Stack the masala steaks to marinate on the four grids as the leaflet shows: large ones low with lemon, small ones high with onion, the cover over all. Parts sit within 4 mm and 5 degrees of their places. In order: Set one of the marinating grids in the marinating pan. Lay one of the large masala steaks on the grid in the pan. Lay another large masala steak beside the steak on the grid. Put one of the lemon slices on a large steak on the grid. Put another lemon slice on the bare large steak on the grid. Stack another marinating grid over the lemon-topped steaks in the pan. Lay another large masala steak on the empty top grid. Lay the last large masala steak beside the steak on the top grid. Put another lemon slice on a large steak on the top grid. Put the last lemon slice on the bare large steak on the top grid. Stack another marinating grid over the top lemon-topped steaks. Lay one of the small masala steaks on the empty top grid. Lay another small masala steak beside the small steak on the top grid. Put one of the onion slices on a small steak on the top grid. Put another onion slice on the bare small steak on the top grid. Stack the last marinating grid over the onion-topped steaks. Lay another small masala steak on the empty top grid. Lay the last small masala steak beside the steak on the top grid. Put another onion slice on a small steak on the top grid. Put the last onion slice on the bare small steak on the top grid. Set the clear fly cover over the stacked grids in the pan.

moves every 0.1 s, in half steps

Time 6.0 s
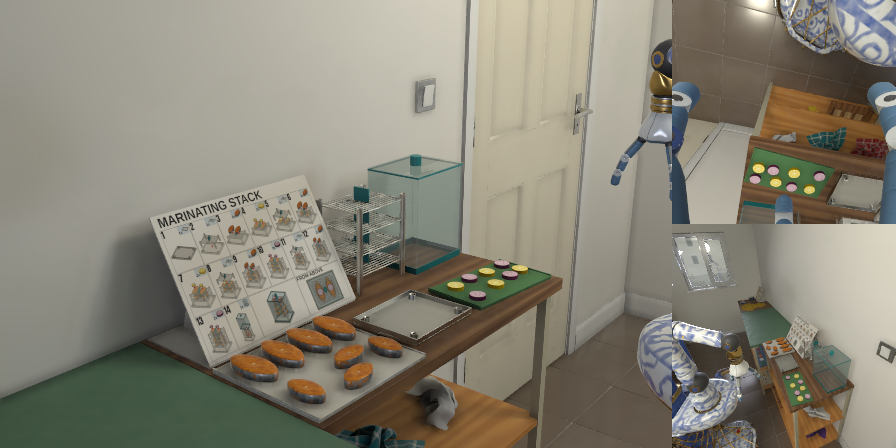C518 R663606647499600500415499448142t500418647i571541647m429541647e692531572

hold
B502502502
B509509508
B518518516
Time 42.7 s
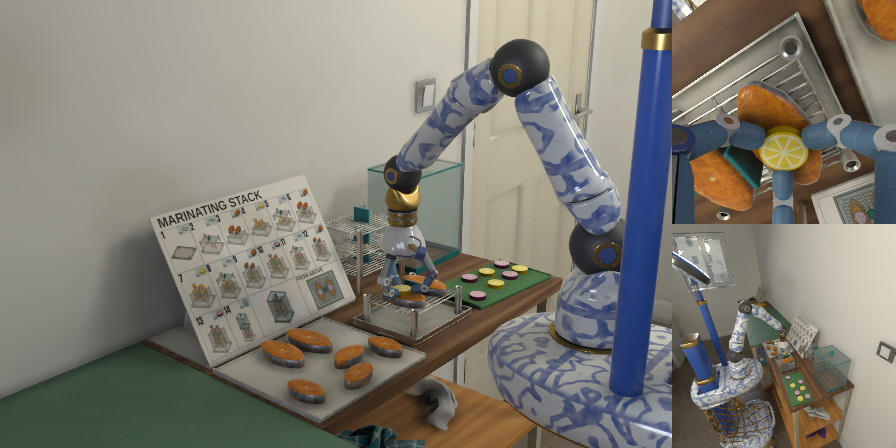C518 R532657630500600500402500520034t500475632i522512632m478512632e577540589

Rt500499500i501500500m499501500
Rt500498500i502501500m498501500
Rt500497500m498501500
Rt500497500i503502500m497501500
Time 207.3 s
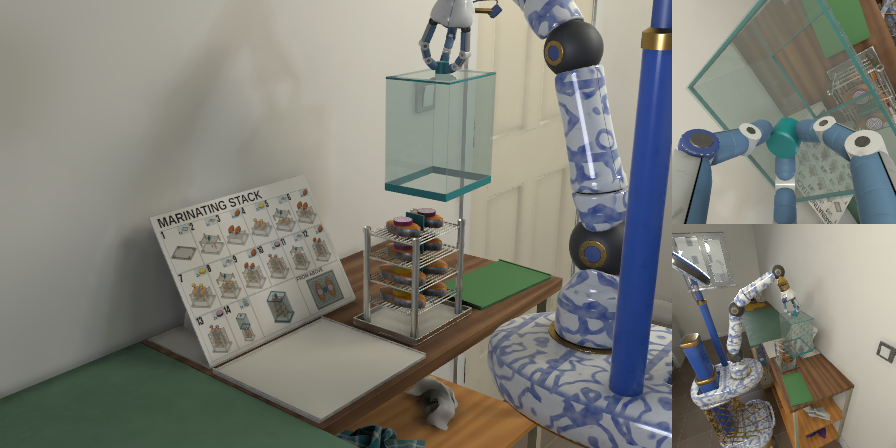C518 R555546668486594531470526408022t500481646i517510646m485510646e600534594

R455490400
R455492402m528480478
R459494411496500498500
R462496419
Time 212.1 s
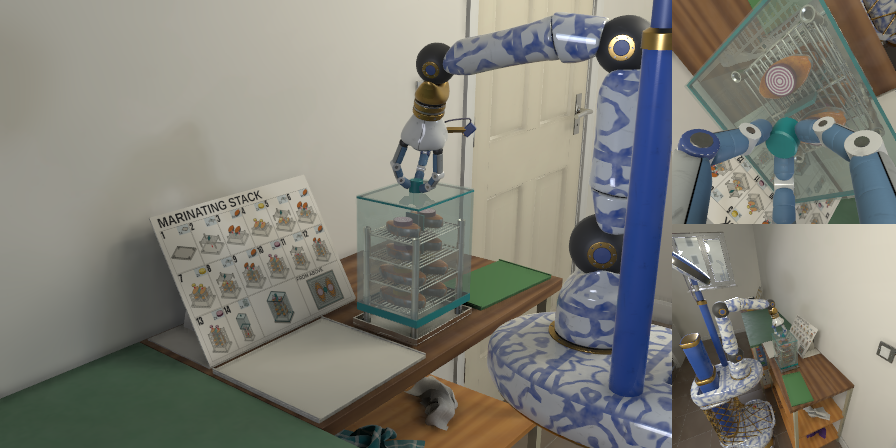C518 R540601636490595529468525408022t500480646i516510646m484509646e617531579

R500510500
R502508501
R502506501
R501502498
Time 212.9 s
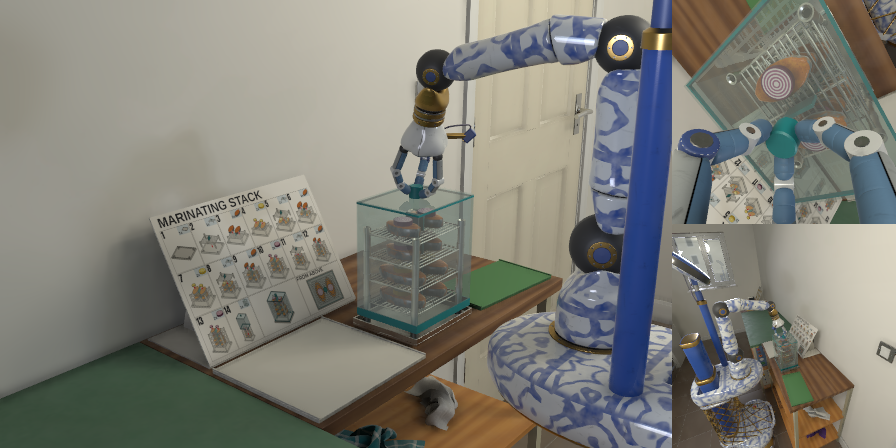C518 R540603636490595529468525408022t500480646i516510646m484509646e617531580

R500498500
R501498503
R501500503
R501500503500498500500
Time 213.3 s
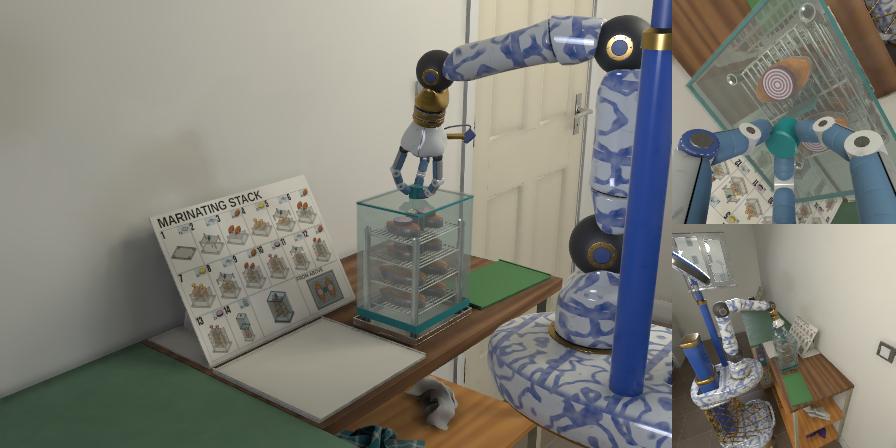C518 R540604637489595529468525408022t500480646i516510646m484509646e616531580

R501500503
R501500503
R501500503
R500502500
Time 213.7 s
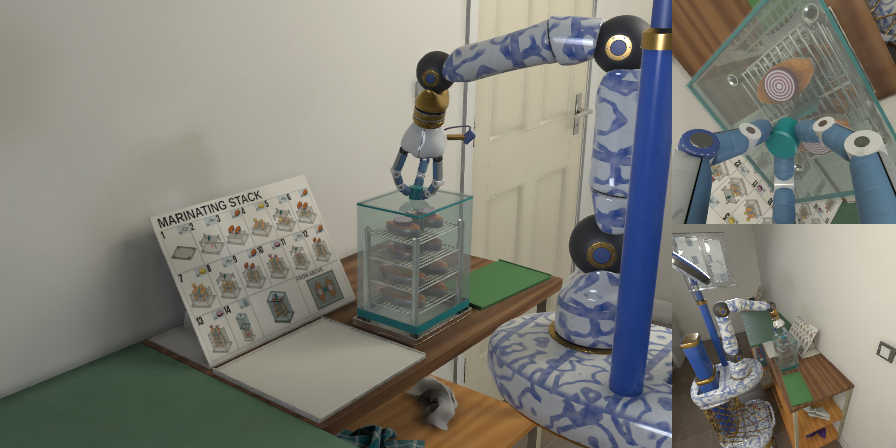C518 R540604637489595529469525408022t500480646i516510646m484509646e616531580

R500502500
R500502500
R500504500
R501506498
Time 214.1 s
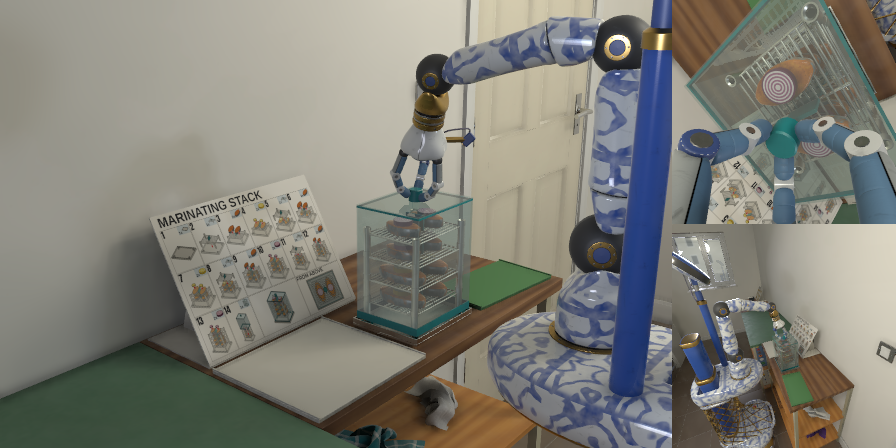C518 R540606637489595529469525408022t500480646i516510646m484509646e616531580

R501508498t501525486i471481477
R500508500
R502506501
R502504501
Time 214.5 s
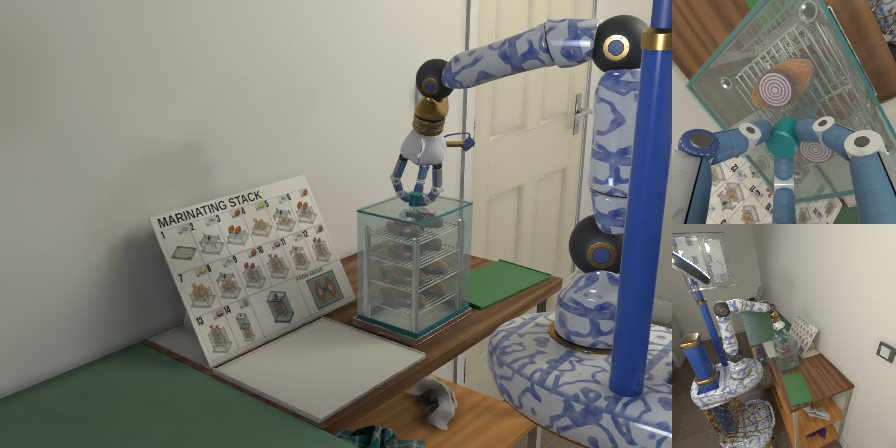C518 R540608637489595529469525408022t500480646i516509646m484509646e615531580

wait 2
R500500500t501519491i477485485m522484485
Rt500507497i492494496m508494496
R500500500501500498500t500499500i501500500m499500500
Rt500499500i501500500m499500500
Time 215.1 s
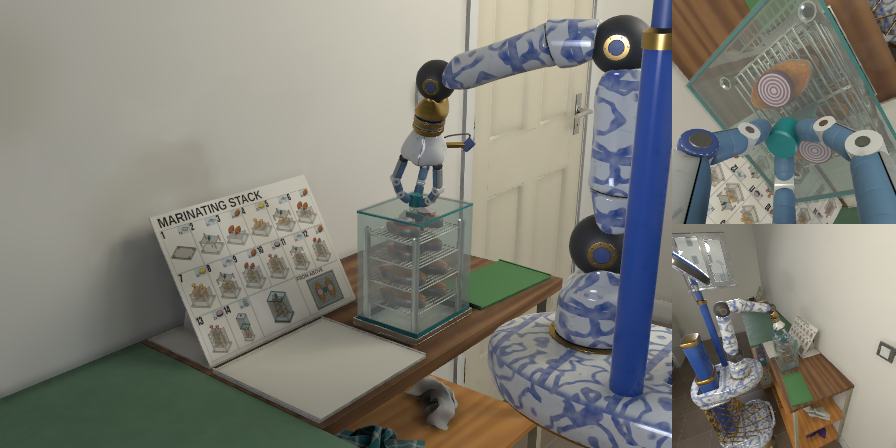C518 R540608637490595529469525408024t500479647i517510646m483510646e615531580

Rt500498500i501501500m499500500
Rt500498500i501500500m498500500
Rt500494500i504502500m495503500
Rt500494500i506503499m493504500
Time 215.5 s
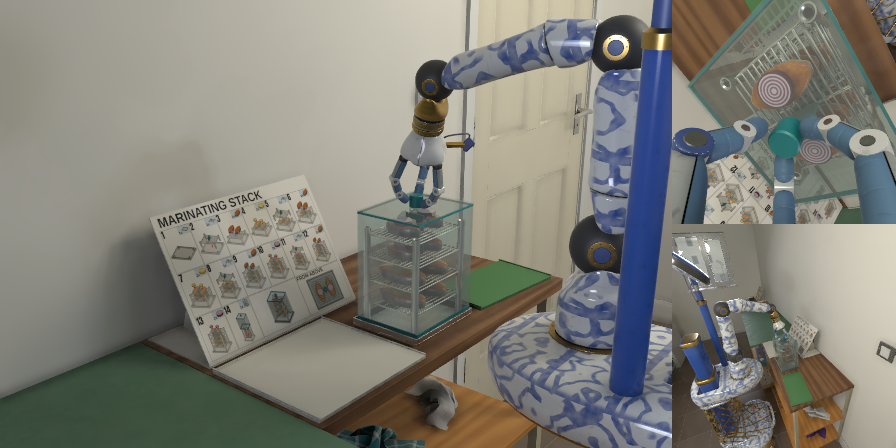C518 R540608637490595530469525408033t500475647i521512647m480512646e615531580

Ri507503499
Ri504502500
R500496500t500499500
R500478500i500500501
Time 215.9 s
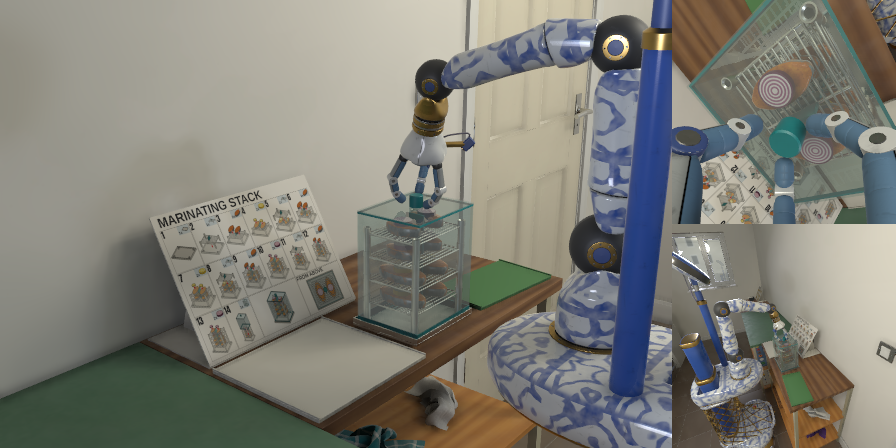C518 R540608637490595530469525408042t500471647i526515646m475515646e615531580

R503454497
R514436489
R525426479e543502493
R540432466
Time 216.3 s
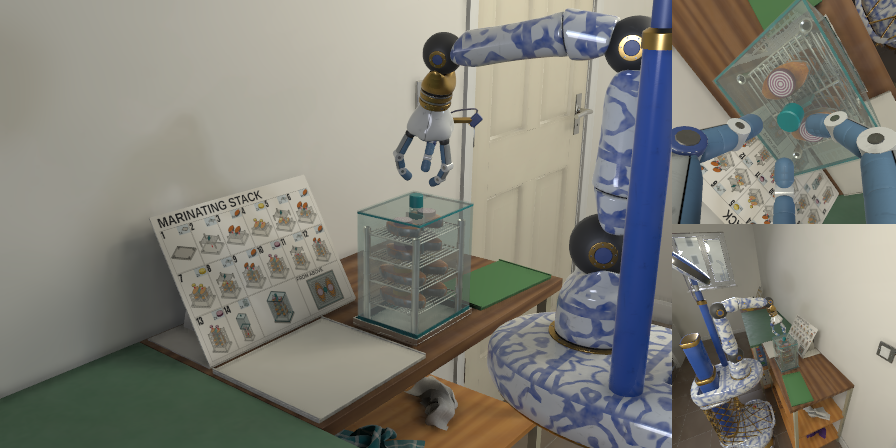C518 R543594634489595530469525408042t500471647i525514647m475515646e621531579

R550442457500500500500
R548458458
R539472467
R522488481
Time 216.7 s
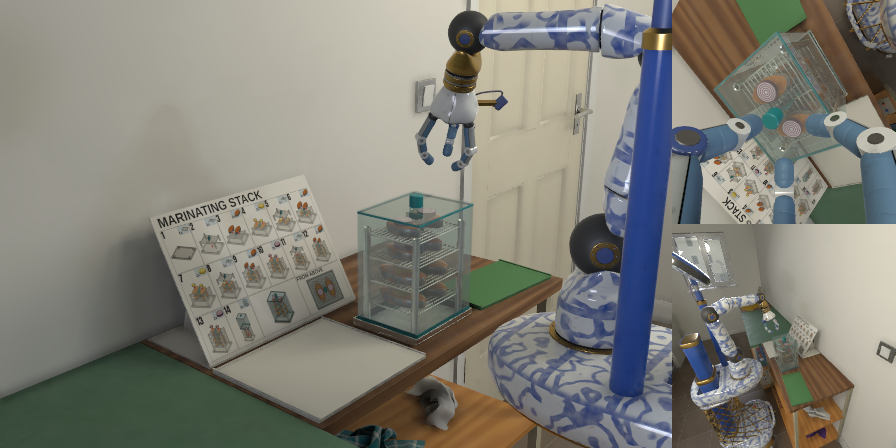C518 R553586626489595530469525408042t500471647i525514647m475515646e633533576

hold
R500500500
hold
hold
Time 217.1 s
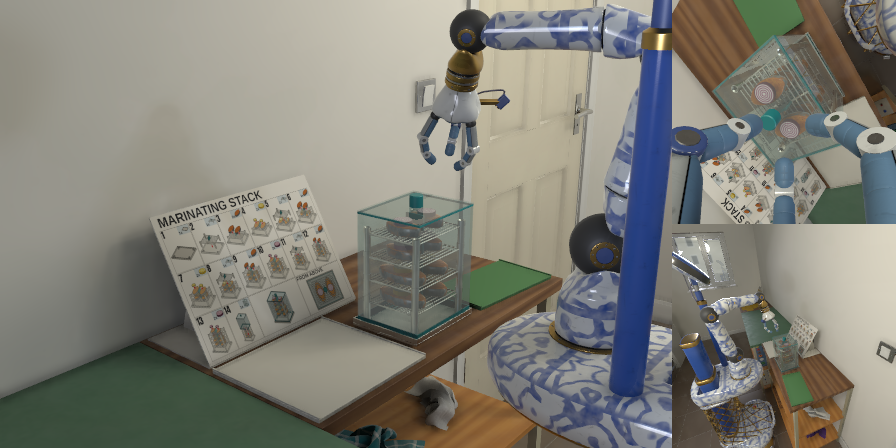C518 R553586626489595530469525408042t500471647i525514647m475515646e634533576

hold
hold
hold
hold
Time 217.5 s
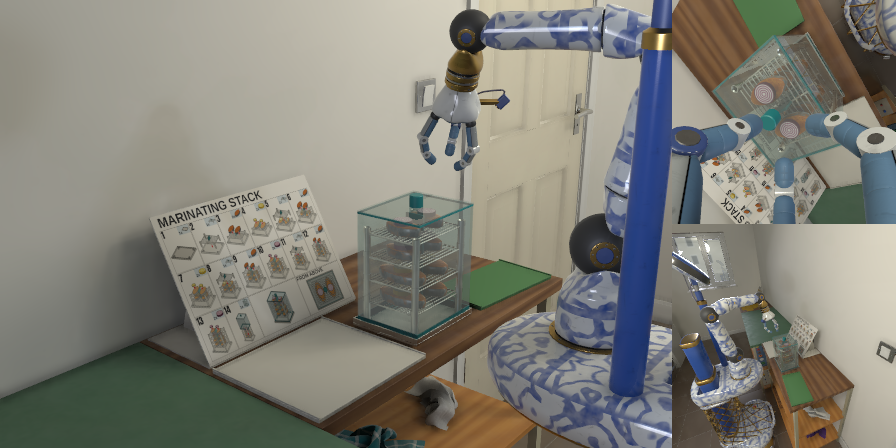C518 R553586626490595530469525408042t500471647i525514647m475515646e634533576

hold
hold
hold
hold
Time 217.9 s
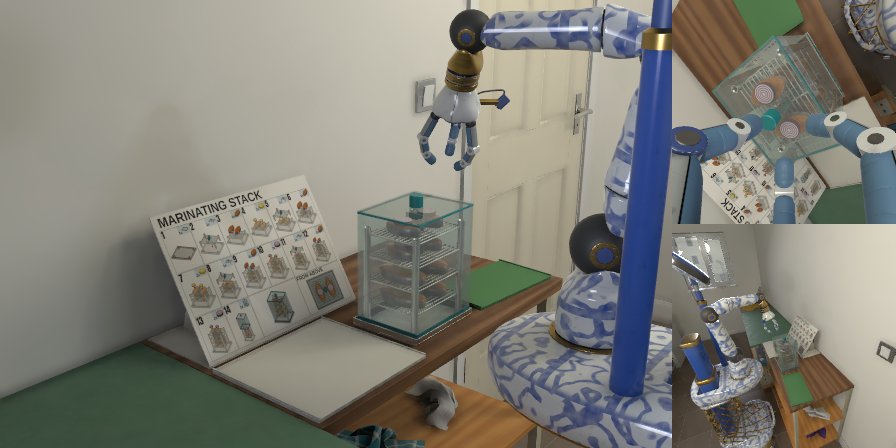C518 R553586626490595530469525408042t500471647i525514647m475515646e634533576

done
